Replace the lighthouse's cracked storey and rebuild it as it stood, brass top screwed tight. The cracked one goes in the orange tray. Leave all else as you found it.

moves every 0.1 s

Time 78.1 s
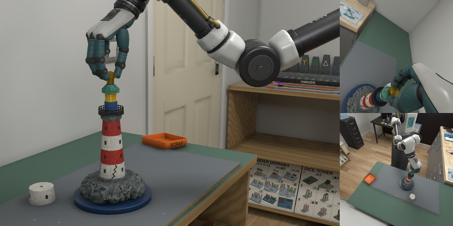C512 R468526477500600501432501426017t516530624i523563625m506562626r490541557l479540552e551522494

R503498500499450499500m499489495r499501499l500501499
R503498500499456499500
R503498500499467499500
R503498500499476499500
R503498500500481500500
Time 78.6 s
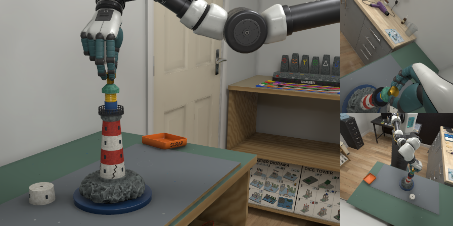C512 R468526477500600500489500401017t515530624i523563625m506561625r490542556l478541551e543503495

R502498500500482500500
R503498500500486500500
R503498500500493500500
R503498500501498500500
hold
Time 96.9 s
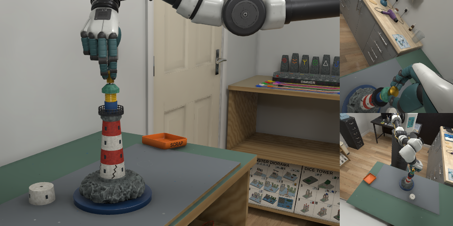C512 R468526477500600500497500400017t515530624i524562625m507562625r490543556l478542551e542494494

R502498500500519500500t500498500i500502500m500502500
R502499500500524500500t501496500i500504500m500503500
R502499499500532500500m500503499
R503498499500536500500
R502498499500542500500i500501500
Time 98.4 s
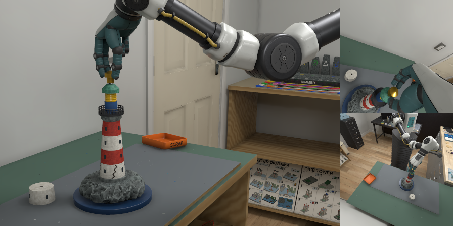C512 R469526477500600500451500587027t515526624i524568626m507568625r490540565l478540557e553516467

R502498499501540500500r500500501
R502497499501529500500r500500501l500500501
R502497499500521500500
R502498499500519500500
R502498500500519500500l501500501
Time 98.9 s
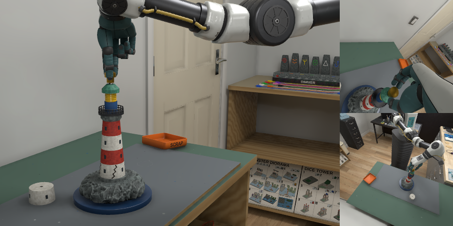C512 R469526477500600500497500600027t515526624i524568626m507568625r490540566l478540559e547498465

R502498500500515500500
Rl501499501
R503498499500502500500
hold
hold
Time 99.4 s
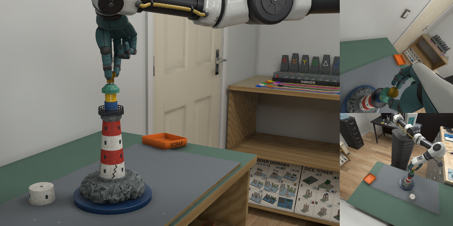C512 R469526477500600500507500600027t515526624i524568626m507568625r490540566l479539560e546488465

R502498499500499501500t500505500i500494500m500496501
R502498499499498501500
R502498499499495500500t500505500i500494500m500495500
R502498500500492500500t500499500i500498500m500494500
R502498499500485500500t500504499i500496499m500497499
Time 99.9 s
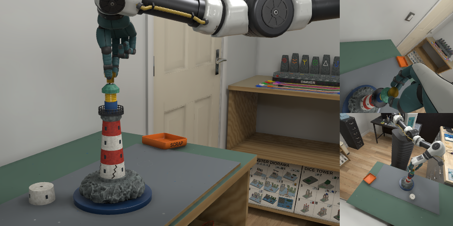C512 R468526477499600500498500600020t515528625i524563626m507563626r490540566l479539560e547494465

R502498499500479500500t501513496i499493497m499495497r500500498l500501498
R502498499500472500500t501521494i498490497m499493496r500500497l501500497
R502498499501465500500t501517495i499492497
R502498500501459500500r500500497l501500497
R502498500500453500500t501518494i499490497m500492497r500500497
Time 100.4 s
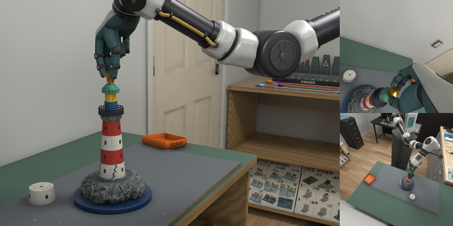C512 R469526477500600500441500581017t516530624i524562625m506563625r490540563l479539556e552514466

R502498500500446500500t501520493i498489496m500491496l500500498
R502497500500442500500t501521493r500500497l500500498
R501497500500440500500l500500498
R501497500500439500500r500501497l500501498
R501497500499439500500
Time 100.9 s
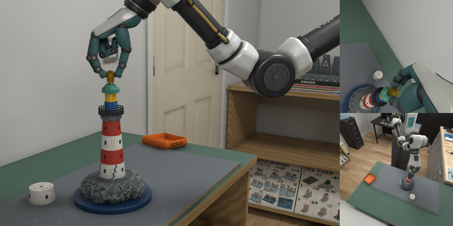C512 R469526477501600500401501488017t516530624i524562625m506563625r490540559l479540553e555526480

R501497500499440500500
R501497499499440500500t500520493r500501498l500501498
R501497499499443500500
R502497499499449499500
R502496500499453499500i498489497r499501499l500501499
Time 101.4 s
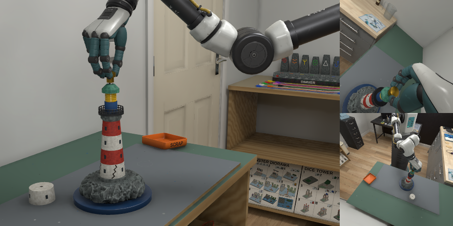C512 R469526477501600501456501410017t514531624i524562625m506563625r490541556l478541551e547515496

R502496499499465500500
R502496499499476500500
R502498500500482500500
R501497500500482500500
R502498499500483500500
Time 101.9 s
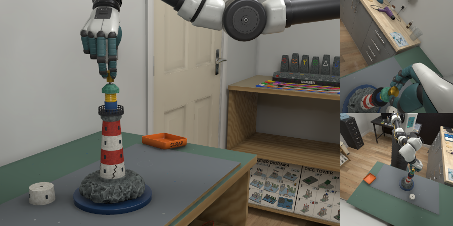C512 R468525477501600500498500400017t514531624i524562626m506563625r490542556l478542550e542497494

R502497499500489500500
hold
hold
hold
R502492499t503520493i497489496r500501500
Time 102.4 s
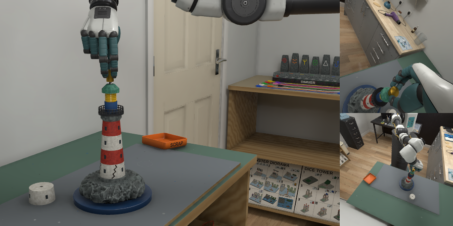C512 R468525477501600500504500400017t514531624i524562626m506563625r490542556l478542550e541488492

R502486500
R502482505500502501500
R501486513500506500500
R498497529500512500500
R495510543500517500500
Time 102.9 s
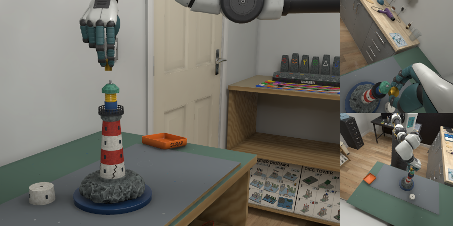C512 R467521486500600500493500400017t515531624i523562625m506563625r490543556l478542550e541487496

R494528547500521500500
R494540542500523501500
R496550533500523501500
R497554526500524501500
R498556520500524501500
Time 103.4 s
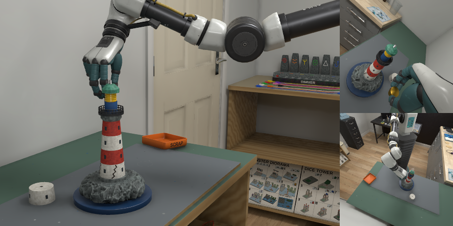C512 R463545505500600500453500412017t515531624i523562625m506563625r490543556l478542550e547509510

R499559516500523501500
R500561513501523501500
R500561510501523501500
R501561507500524501500
R501559505500522501500
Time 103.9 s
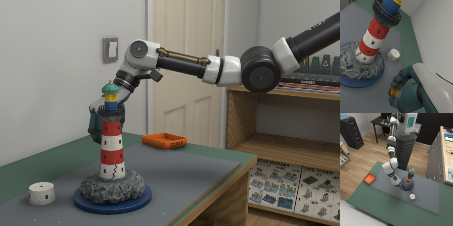C512 R462577511500600500421499439017t515531624i523562625m506563625r490543556l478542550e558528514

R501550502501515501500
R501537499501507501500
R501523499
R501511499
R502503499
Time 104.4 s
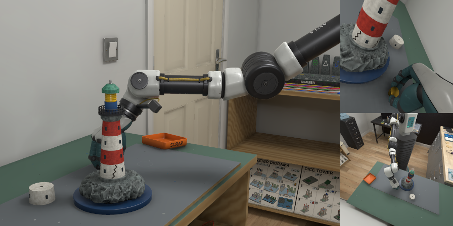C512 R462593512499600500415499447017t515531624i523562625m506563625r490543556l478542550e559531510

hold
hold
R502499499500501500500
hold
R502499499500500500500
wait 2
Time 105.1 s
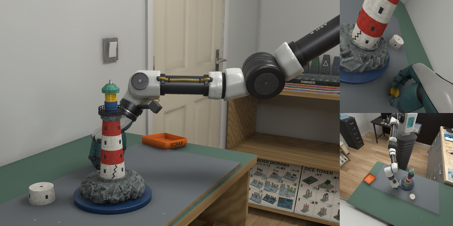C512 R462593512499600500415499448017t515531624i523562625m506563625r490543556l478542550e559532510

Rt502516495i499491497m500493498
Rt501505499i500497499m500498499
Rt500499500i500501500m500501500
Rt500497500i499503500m500503500
Rt500495500i499505500m500505500
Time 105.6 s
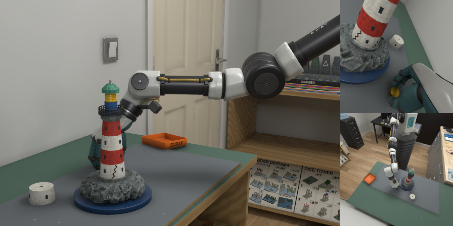C512 R462593512499600500415499448022t514528624i523564625m506565625r490543556l478542550e559532510

Rt501483500i500519500m500517500r500500503l500498504
Rt501477500i500525500m500524500r500499504l500499503
Ri500520500m500519500r500498507l501498506
Rt500490500r500499504l501499502
Rr500501503l501498503
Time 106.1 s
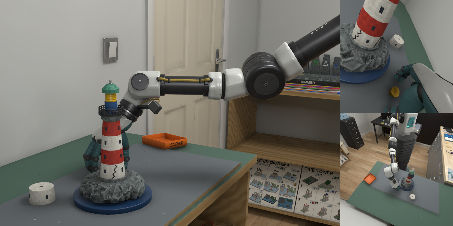C512 R462593512499600500415499448069t515505624i523589626m506589625r490541562l479540556e559532510

Rr500500502l501499503
Rr500500502
Rl500500502
Ri501500500r500499501
Rr500499501
hold
R501496499r500500501
R501491499r500500501
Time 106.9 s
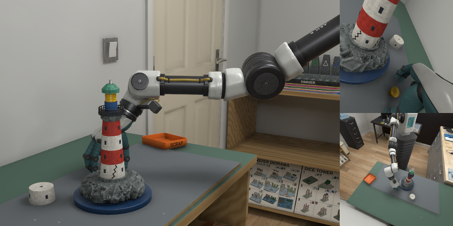C512 R462592512499600500415499448069t515505624i524589626m506589625r490540566l479539559e559532510

R502483499
R502474499496502499500l500500501
R502469497490505496500
R502470494483508493500
R503474492478511491500
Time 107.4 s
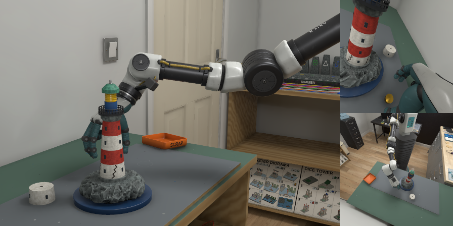C512 R462580510505598483411497455069t515505624i524589626m506589625r490540566l478539560e559530514

R505479489475512490500
R505480488474513490500
R505481486475513491500
R506482486475513491500
R506485487478510492500
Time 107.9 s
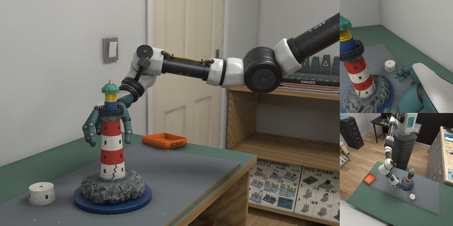C512 R465570502512579440402498478069t515505624i524589626m506589625r490540566l478539560e561529520

R505488491483508493500
R503492494490505496500
hold
hold
hold
R503499491t500504500i500496500m500496500
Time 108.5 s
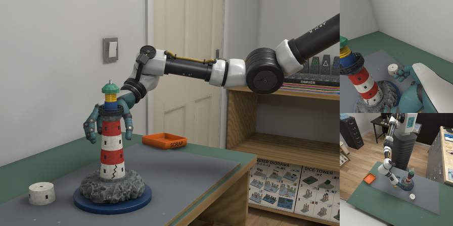C512 R465568499511571430401500484069t515505624i524589626m506589625r490540566l478539560e563530522

R504501481
R505503469t500502500i499500500m500499500
R505503463t500509500i499497500m500496500r500500498l501501498
R505503466t500504500i500499500m500498500r500500499l501501500
R506503473t500510500i500495500m500494500r500500498l500501498
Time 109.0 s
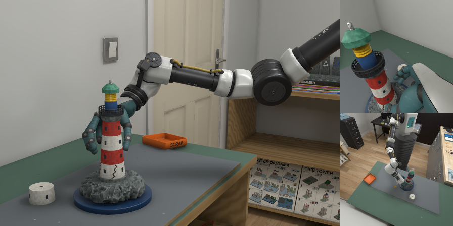C512 R467570484512571430401500484056t515513625i524585626m506584625r490540565l479539559e565537516

R505502479t500496500i500501500m501502500r500500501l500500501
R504501483t500495500i500501500
R503499490500500501500
Rm500501500
hold
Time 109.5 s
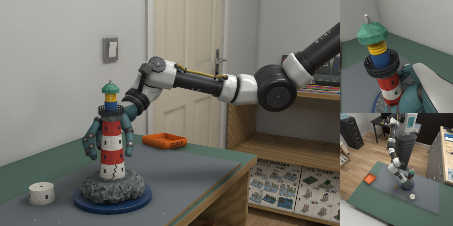C512 R468571478511571430401500484061t515509625i524585626m507585625r490540566l479539560e567540513

hold
R501498499
Rt500505500i500496500m500495500
R501497499
Ri500496500m500495500
Rt500504500i500496500m500495500
Rt500499500i500495500m500495500
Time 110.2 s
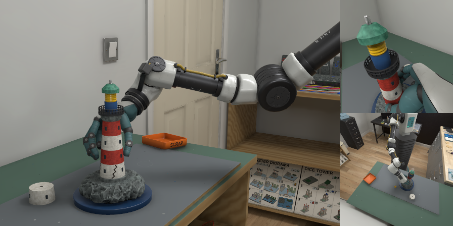C512 R468571478511571430401500484052t515513625i524581626m507580625r490540566l479539560e567540513

Ri500495500m500495500
R501498499500500499500i500494500m500495500
Ri500494500m500499500
Ri500494500m500501500
R502498499t500501500i500499500m500499500
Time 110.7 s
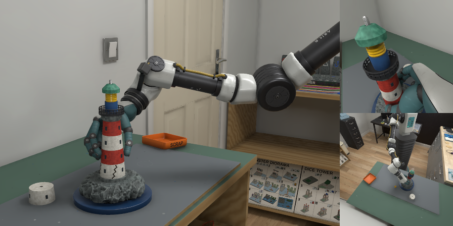C512 R467571478512571430401501484048t515511625i524573626m507576626r490540566l479539560e567539513

Rt501510499i500495499m500494499r500500499l500500499
Rt501519498i499491498m499490498r500500497l500500497
Rt502525496i499487497m499488497l501500497
R502497499m499489496r500500497
R502495499t502525495i498486497m500487496r500500497l501501498
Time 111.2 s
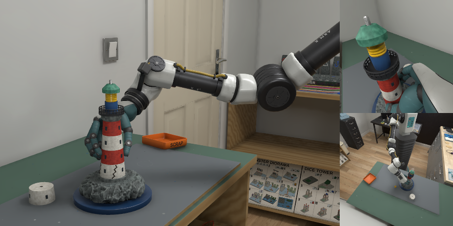C512 R468571478512571430401501484044t515514624i524572626m506574625r490540563l479539557e567540513

R501491500l500500498
R501485500r500500497l500500498
R502479499r500500497l500500498
R502475499
R501473500r500501497l500501498
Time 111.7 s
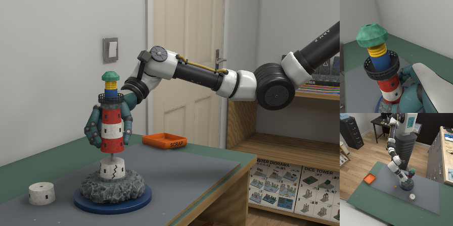C512 R468563478512571430401501484043t515514624i523572626m506573625r490540559l479540553e567539514

R501472500
R501472500
R502472499r499501499l500501499
R502472499
R502472499499500500500
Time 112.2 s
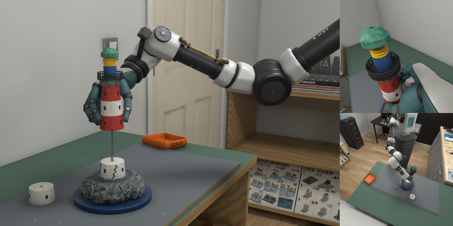C512 R468550478512571430401501484043t515514624i523572626m506573625r490542557l478541552e565537516

R501472500r500501499l500501499
R501472500
R501473500
R502472500
R502472500
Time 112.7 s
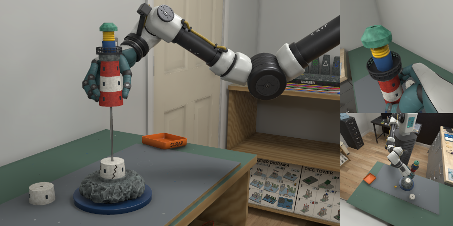C512 R468537478512570430401501484043t515514624i523572626m506573625r490542556l478542551e562533517

R502473500
R501472500
R501474500
R501476499
R502481499
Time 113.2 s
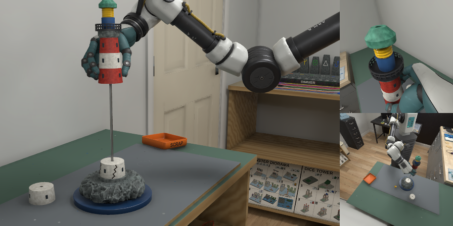C512 R467525478512570430401501484043t515514624i523572626m506573625r490542556l478542551e559528517

R502486499
R502493499
hold
hold
hold
hold
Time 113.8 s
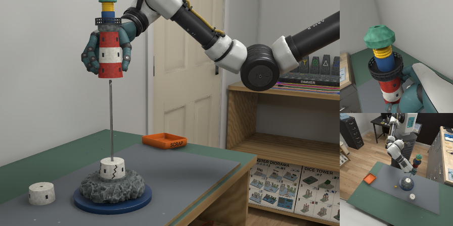C512 R468523478512570430401501484043t515514624i523572626m506573625r490542556l478542551e558527516

R506495501
R511493503
R520492507501500501500
R528494510
R537500514
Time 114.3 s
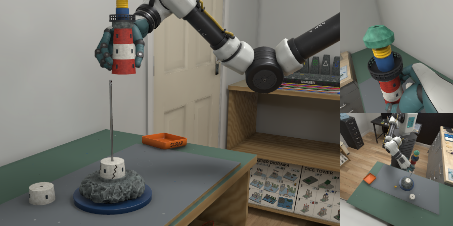C512 R476521482511571431401500484043t515514624i523572626m506573625r490542556l478542551e563530524

R543508516500500500500
R544519516
R540527514
R534534511500499500500
R529538509
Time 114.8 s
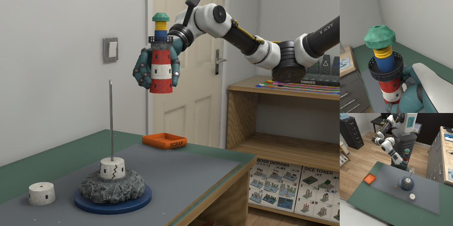C512 R496535489511571431401499484043t515514624i523572626m506573625r490542556l478542551e586527552

R524542507501500500500
R520545506
R517547505501500500500
R514548504
R511549503501500501500t501524495i499487497r500501500
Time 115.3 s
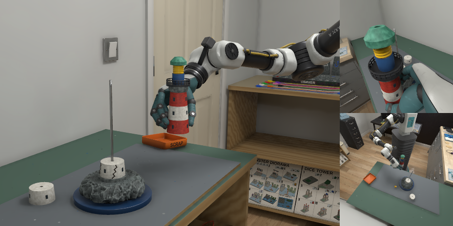C512 R505560493510572432401499484043t515514624i523572626m506573625r490542556l478542551e600527559

R508549502
R506548501501500500500
R505546501
R504541500
R503535500
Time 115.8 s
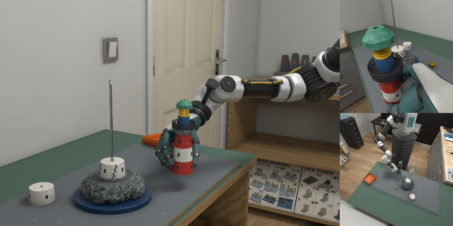C512 R508584494510573432401499484043t513514624i524571626m506573625r490543556l478542551e606542548

R501525499
R501517499
R500510499
R500506499t504524495
R500501499
